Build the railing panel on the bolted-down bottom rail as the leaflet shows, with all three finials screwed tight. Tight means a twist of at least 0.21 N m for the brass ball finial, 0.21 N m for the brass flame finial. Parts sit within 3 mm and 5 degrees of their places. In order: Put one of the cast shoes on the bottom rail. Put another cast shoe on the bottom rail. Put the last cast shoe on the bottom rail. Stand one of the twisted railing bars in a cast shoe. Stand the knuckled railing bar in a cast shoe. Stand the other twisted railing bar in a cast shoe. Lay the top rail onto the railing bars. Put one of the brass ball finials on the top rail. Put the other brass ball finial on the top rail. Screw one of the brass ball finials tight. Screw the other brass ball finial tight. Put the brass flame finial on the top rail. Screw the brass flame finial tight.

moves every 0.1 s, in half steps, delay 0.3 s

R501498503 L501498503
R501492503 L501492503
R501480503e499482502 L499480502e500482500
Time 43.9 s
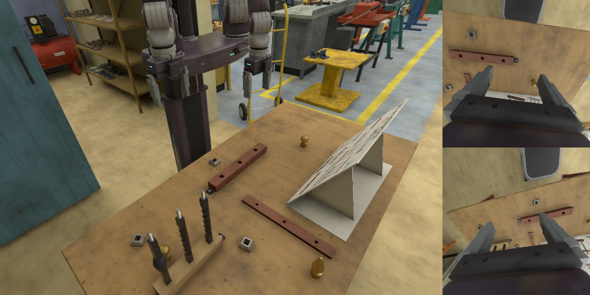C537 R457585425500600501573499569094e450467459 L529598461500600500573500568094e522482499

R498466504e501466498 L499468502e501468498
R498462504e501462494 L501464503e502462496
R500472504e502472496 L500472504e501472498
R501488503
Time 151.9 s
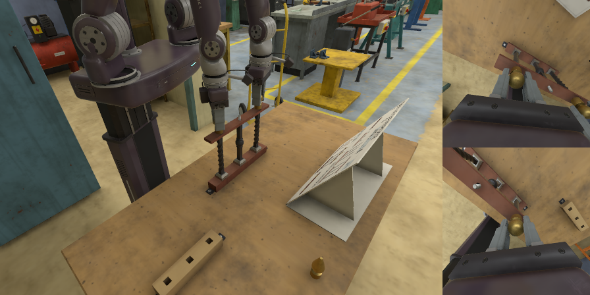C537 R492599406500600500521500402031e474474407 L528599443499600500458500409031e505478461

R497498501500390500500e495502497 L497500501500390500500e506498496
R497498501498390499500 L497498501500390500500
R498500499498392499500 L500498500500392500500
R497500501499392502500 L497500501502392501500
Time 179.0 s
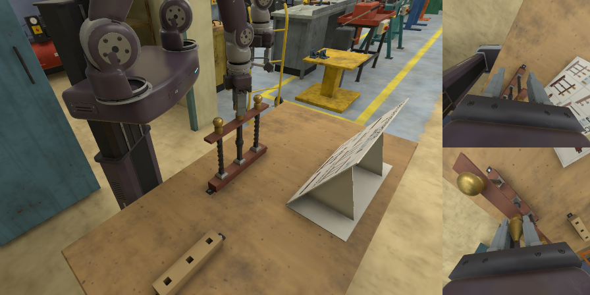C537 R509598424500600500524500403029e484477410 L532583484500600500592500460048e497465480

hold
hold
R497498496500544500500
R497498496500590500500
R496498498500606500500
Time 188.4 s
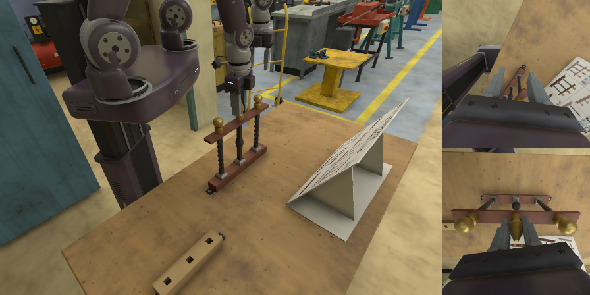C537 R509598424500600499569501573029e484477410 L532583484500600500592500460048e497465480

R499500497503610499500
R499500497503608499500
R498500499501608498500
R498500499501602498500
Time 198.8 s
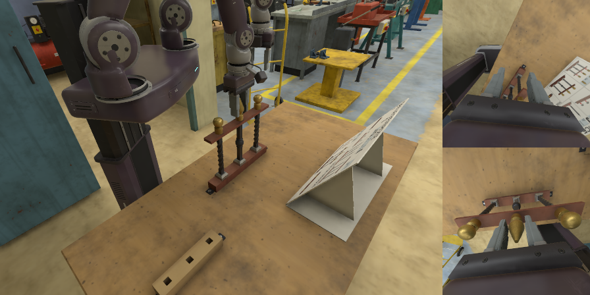C537 R509599424500600500453500412037e484477410 L532583484500600500592500460048e497465480

R498500499500438500500
hold
hold
R496498498501500498463
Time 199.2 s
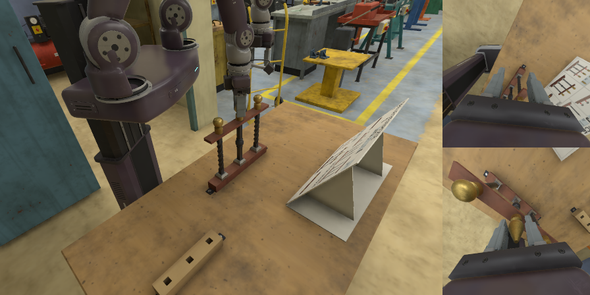C537 R509599424500600499527499404037e484478410 L532583484500600500592500460048e497465480

hold
hold
hold
R496498498500508500500
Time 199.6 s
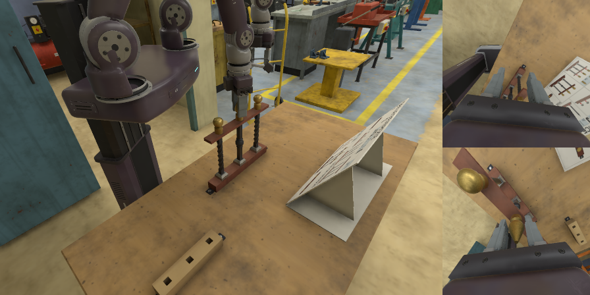C537 R509599424500600500531500405029e484478410 L532583484500600500592500460048e497465480

R496498498500546500500
R496498498502588501500
R496498498502606501500
R496498498502608501500
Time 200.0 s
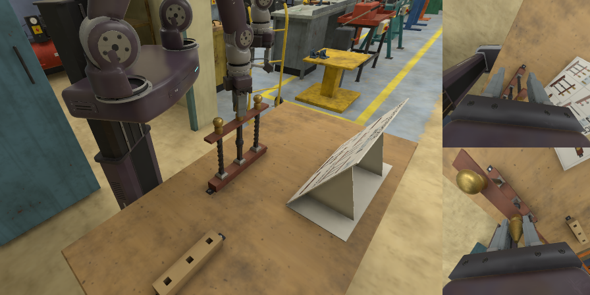C537 R509599424500600499516499401029e484478410 L532583484500600500592500460048e497465480

R496498498503608499500
R498498499503608499500
R497498501503608499500
R497498501503610499500
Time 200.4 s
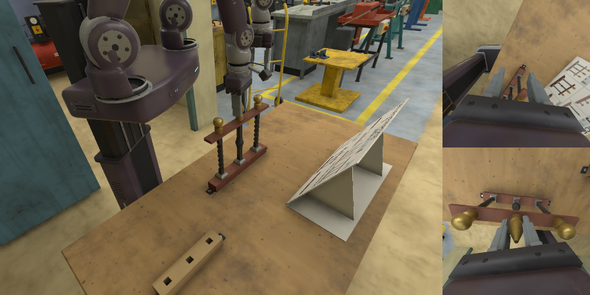C537 R509599424500600499439499421029e484478410 L532583484500600500592500460048e497465480

R498498499503610499500
R498498499504610497500
R498498499502608496500
R498498499501608498500
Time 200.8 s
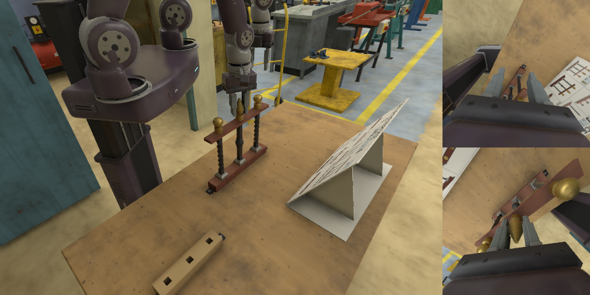C537 R509599424499600499400499492029e484478410 L532583484500600500592500460048e497465480

R498498499501608498500
R500498500501608498500
R500498500501608498500
R500498500501608498500
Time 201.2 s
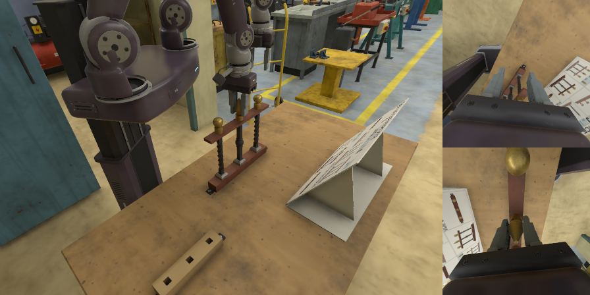C537 R509599424499600500427500568029e484478410 L532583484500600500592500460048e497465480

R500498500501608498500
R498498499501610498500
R498498499501610498500
R498498499501608498500
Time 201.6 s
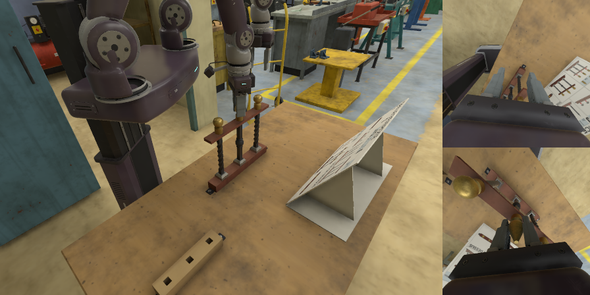C537 R509599424499600500501500600029e484478410 L531583484500600500592500460048e497465480

R499498497501608498500
R499498497501610498500
R498498499501610498500
R498498499501608498500
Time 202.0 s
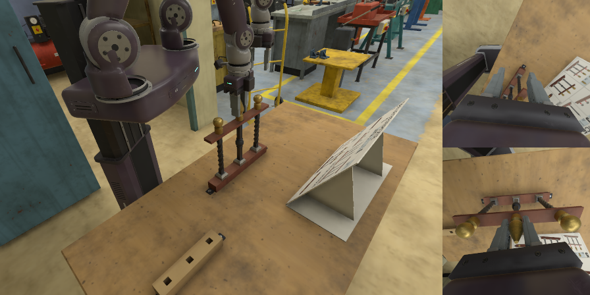C537 R509599424500600499575501566029e484478410 L532583484500600500592500460048e497465480

R498498499501608498500
R499498497501608498500
R499498497502608496500
R498498499502602496500
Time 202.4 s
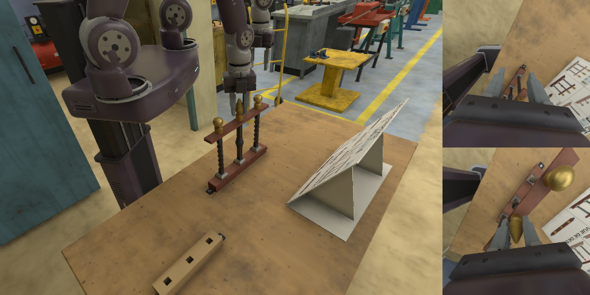C537 R509599424499600499599501489029e484478410 L532583484500600500592500460048e497465480

R498498499501562498500
R499498497501520498500
hold
R496498498
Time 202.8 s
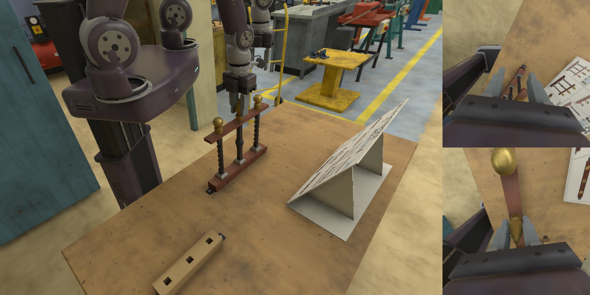C537 R509599424500600500570500429029e484478410 L532583484500600500592500460048e497465480

R496498498498492499510
R496498498498454499508
R499498497500412500500
R499498497500394500500
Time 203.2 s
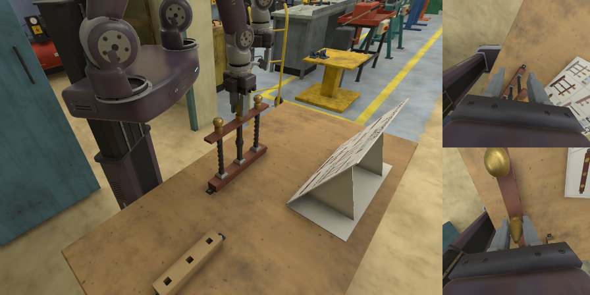C537 R509599424500600500571500429029e484478410 L532583484500600500592500460048e497465480

R496498498499392497500
R496498498499392497500
R498498499498392499500
R498500499500390500500
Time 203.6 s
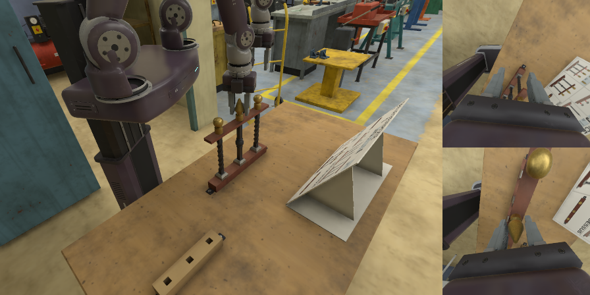C537 R509599424500600500600500496037e484478410 L532583484500600500592500460048e497465480

R498500499500390500500
R499498497498392499500
R496498498498392499500
R496498498499392502500
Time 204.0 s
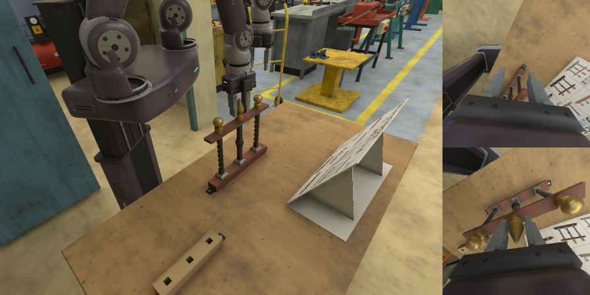C537 R509599424500600500570500571037e484478410 L532583484500600500592500460048e497465480

R498498499499392502500
R498498499498392499500
R496498498498398499500
R496498498500436500500
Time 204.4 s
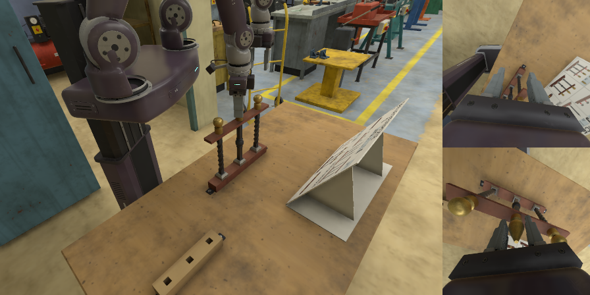C537 R509599424500600500505500600037e484478410 L532583484500600500592500460048e497465480

hold
hold
R498500499500500500463
hold
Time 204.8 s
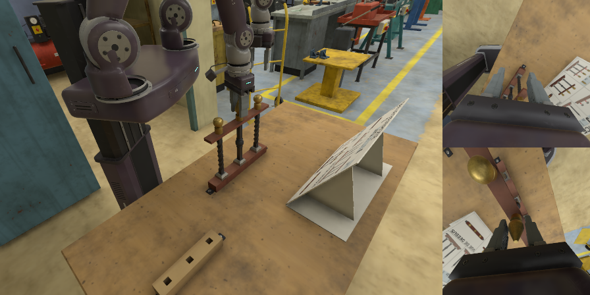C537 R509599424500600500448500585037e484478410 L532583484500600500592500460048e497465480

hold
hold
R498498499500508500500
R498498499500542500500
R498498499501576498500
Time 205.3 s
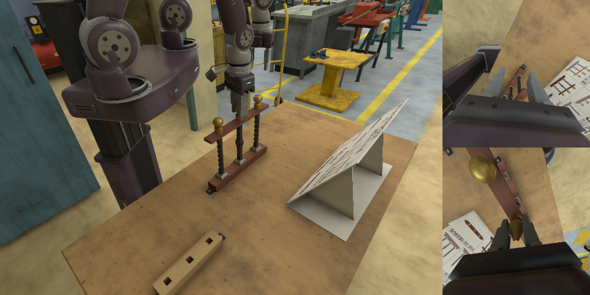C537 R509599424500600500448500585029e484478410 L532583484500600500592500460048e497465480

R498498499501592498500
R498498499501594498500
R498498499503594499500
R498498499503596499500
